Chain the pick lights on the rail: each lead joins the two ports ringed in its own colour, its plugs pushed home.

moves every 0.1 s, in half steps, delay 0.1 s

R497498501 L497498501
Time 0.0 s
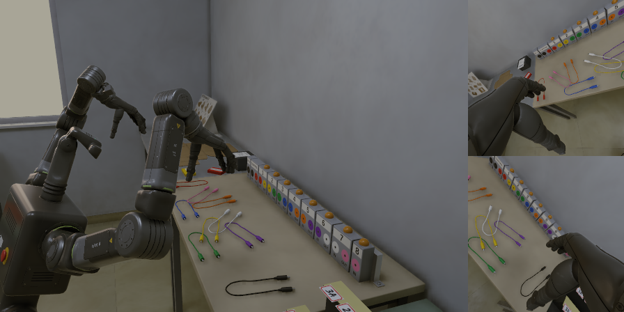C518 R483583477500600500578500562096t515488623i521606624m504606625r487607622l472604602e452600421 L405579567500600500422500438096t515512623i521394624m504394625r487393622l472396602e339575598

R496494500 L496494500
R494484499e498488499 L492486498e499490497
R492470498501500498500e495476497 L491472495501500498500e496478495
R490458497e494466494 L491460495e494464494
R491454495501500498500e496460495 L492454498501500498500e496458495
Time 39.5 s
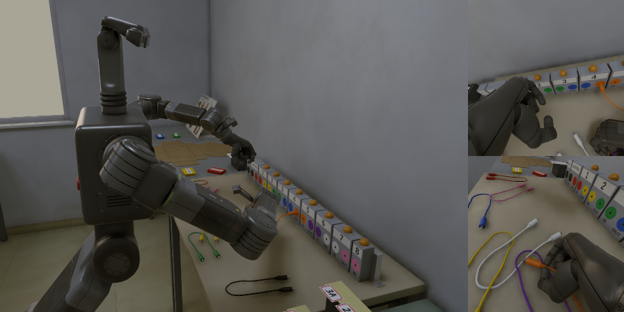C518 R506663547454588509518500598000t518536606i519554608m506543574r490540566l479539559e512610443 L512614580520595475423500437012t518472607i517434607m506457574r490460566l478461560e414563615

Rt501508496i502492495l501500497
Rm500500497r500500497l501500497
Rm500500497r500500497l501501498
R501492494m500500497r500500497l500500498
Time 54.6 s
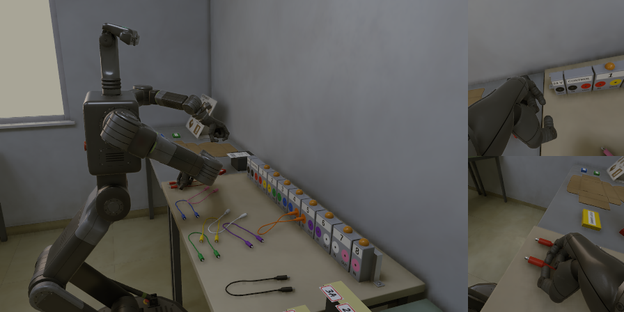C518 R435664640456588485467500594000t519538604i519556605m507544569r490541562l479540556e475607549 L484614663520595475422500438012t518472607i517434607m506457574r490460566l478461560e386563700

R499490497i500498500m500500497r500500497l500500498
R502476497t500503500i501497500m500500497l500500498
R505450491498504499500t500503500i500497500m500500497r500501497l500501498
R509426485498510499500t500502500i500498500m500501498r500501498
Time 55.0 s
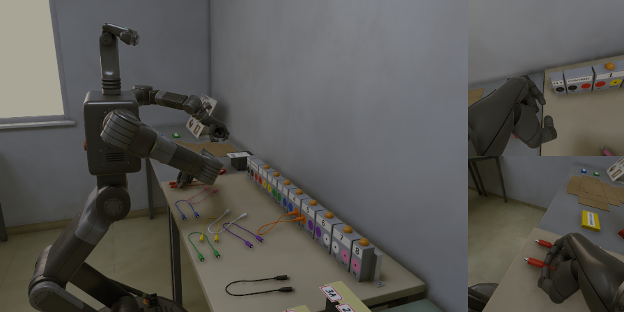C518 R435661640456588484467500594000t518538605i519555607m507544565r490540558l479540553e476606549 L484614663520595475422500438012t518472607i517434607m506457574r490460566l478461560e386563700

R514412473495526497500i500497499m500501500r500502499l500501499e552440464
R518414462490546497500t500503499
R523422453485564498500
R524438452483572501500t500504498i501496498
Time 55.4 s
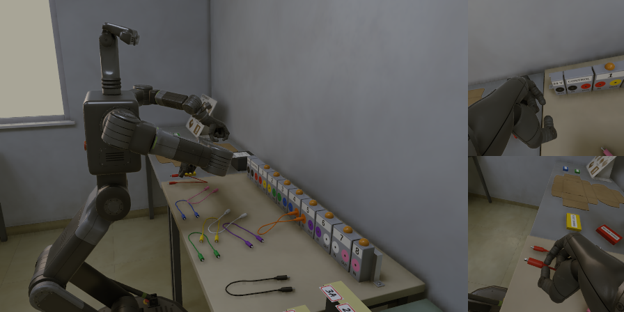C518 R438646635455589490488505599000t518538606i519555607m507545564r490542557l478541552e485596542 L484614663520595475422500438012t518472607i517434607m506457574r490460566l478461560e386563700

R525450454483572501500t500505498i501495498m500500499
R526462457484572504500t500506497i501494497r499501499
R530468462483574506500t501507497l500501499
R533476464483574509500t501508496i502493496m500500499
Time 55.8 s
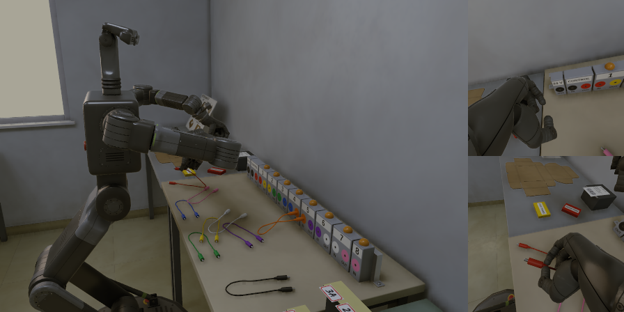C518 R444637627453588503535516592000t518538606i519555608m507545563r490543557l478541552e493587532 L484614663520595475422500438012t518472607i517434607m506457574r490460566l478461560e386563700

R536482468485572510500
R539488470487572511500i501492496
R541490474487572511500e500504493
R544494477487572513500e499504497
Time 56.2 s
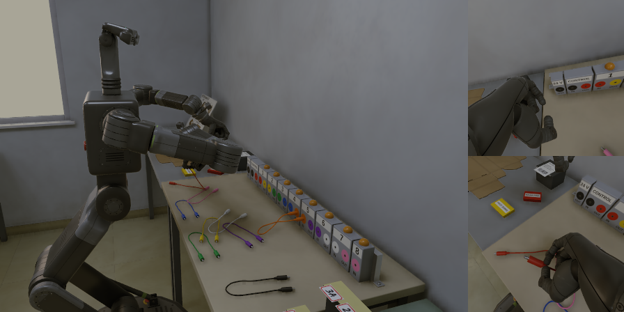C518 R451633621452586518572527563000t518539606i519554608m507545563r490543556l478542551e493588526 L484614663520595475422500438012t518472607i517434607m506457574r490460566l478461560e386563700

R546496481491572515500e498508499
R549500485492572516500t501507497i501494497e496514500
R551502489495572516500t501504498i501496498e493516503
R554504492495572516500i501497498m500500501l501499501
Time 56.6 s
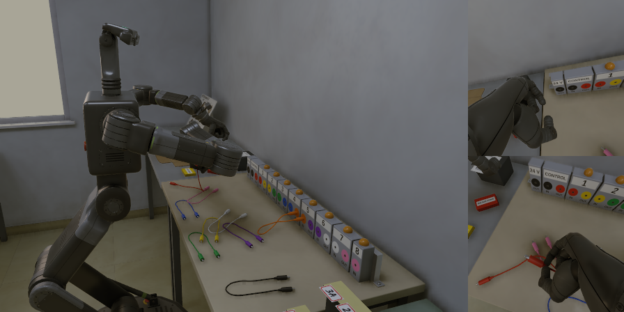C518 R461633619456583535590538521000t517538606i519554608m507545563r490543556l478542551e493590525 L484614663520595475422500438012t518472607i517434607m506457574r490460566l478461560e386563700

R556508496498572515500r500499501
R557510502500570516500t500504498m500500502
R562514505504572516500e489524510
R565518509506572517500r500500501l500500501e487524513
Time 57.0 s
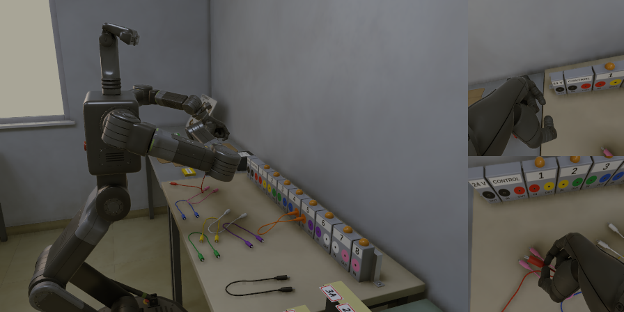C518 R472635620469579553585548478000t518538606i519555608m507545564r490542557l478541552e491594526 L484614663520595475422500438012t518472607i517434607m506457574r490460566l478461560e386563700

R569522513508572514500i500496498e485524517
R570526519508572514500t501505498i501495498m500500499r500501499l500501500e483526525
R577532523511572513500t501506497i501494497l500501499e480528530
R581538528512572512500t501507497e477528535
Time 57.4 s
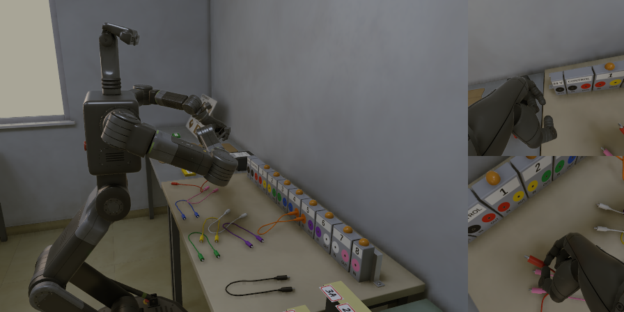C518 R487640623490574567559558444000t518538606i519554608m507545564r490543557l478542552e489599529 L484614663520595475422500438012t518472607i517434607m506457574r490460566l478461560e386563700

R585544530514566508500t501508496i501493496m500500499r500500499e469534540
R582548530513558505500i501492496e458544547
R569546525510540503500e459542541
R552540517
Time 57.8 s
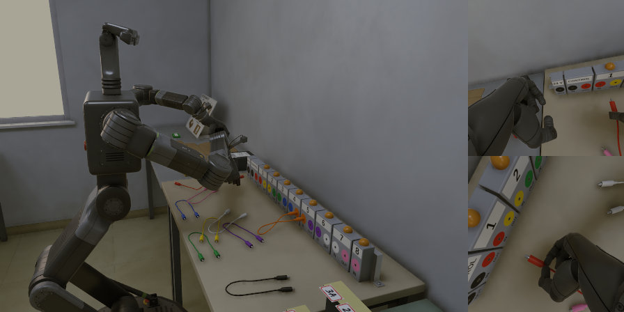C518 R504648630515568571529566431000t517539606i519554608m507545563r490543556l478542551e483605536 L484614663520595475422500438012t518472607i517434607m506457574r490460566l478461560e386563700

R533524511501506498500i502492495
R514510504
Rt501507496i501493496l500500499
Rt501505498i500495498
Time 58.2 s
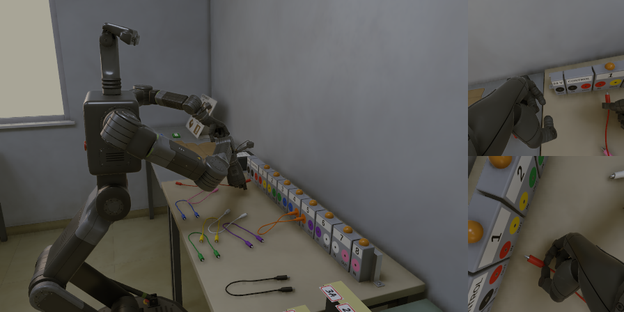C518 R510653632519568571525567430000t518539606i520554608m507545563r490543556l478542551e479608541 L484614663520595475422500438012t518472607i517434607m506457574r490460566l478461560e386563700

Rt500504498i500496498l501500500
Rm500500501r500500501l501499501
hold
Rm500500502l501499501
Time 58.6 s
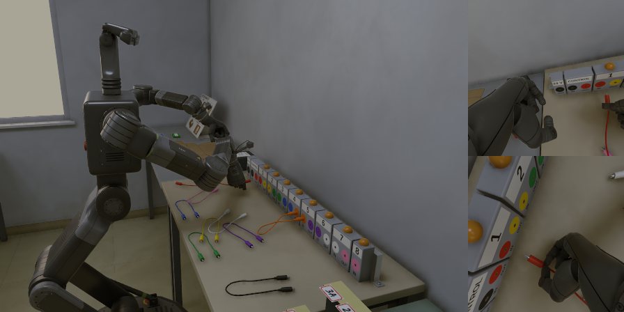C518 R510653632519568571525567430000t517539607i519554608m507545563r490543557l478541551e479608541 L484614663520595475422500438012t518472607i517434607m506457574r490460566l478461560e386563700

hold
R504496498499494506500
R512496500496484519500
R519494500491474530500e521454520
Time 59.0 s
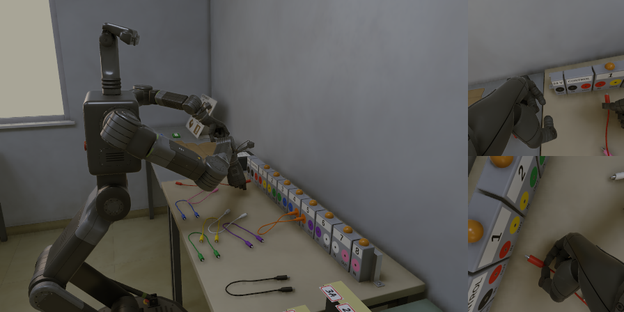C518 R510653632516569571525567430000t517539607i519554608m507545565r490543557l479541552e479608541 L484614663520595475422500438012t518472607i517434607m506457574r490460566l478461560e386563700

R522494502489470533500e525436529
R526494504492476525500r500499501e522434534
R529496506e511448532
R527496505498496503500e505462526
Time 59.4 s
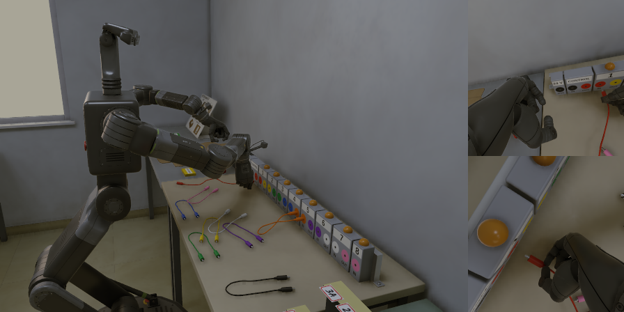C518 R514653633491574567524567430000t517539607i519554608m507545565r490542558l479541552e483598545 L484614663520595475422500438012t518472607i517434607m506457574r490460566l478461560e386563700

R521496503e501474522
R517498503e497482517
R517496503e497484517
R514496504502504497500e498486511
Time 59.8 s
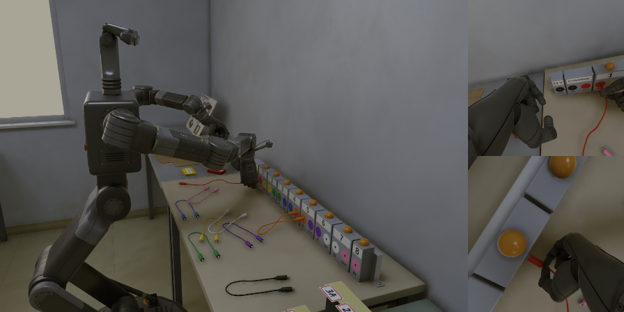C518 R518653634490574567524567430000t517539607i519554608m507545565r490542558l479541552e484592549 L484614663520595475422500438012t518472607i517434607m506457574r490460566l478461560e386563700

R511496502504510489500e508488495
R509496501507516481500e512490484
R511500497508520479500t502505497i501495497m500500499r500501499
R514498497505516484500t502506497i501494496l500501499
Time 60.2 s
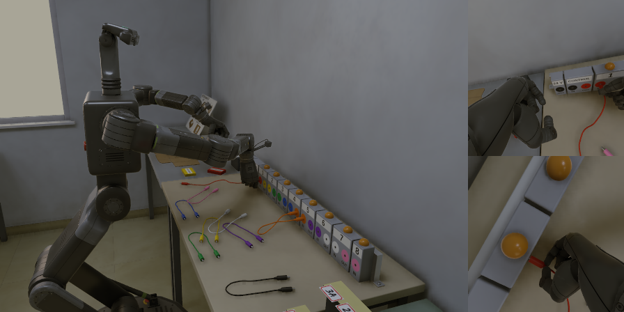C518 R520653635500573569525567430000t516539606i519555609m507545565r490542558l479541552e485590549 L484614663520595475422500438012t518472607i517434607m506457574r490460566l478461560e386563700

R516498496503510490500t502507497i501493496m500500498r500501498
R520496498t502508496i502492495
R524496498t502509495i502491495
R522496499
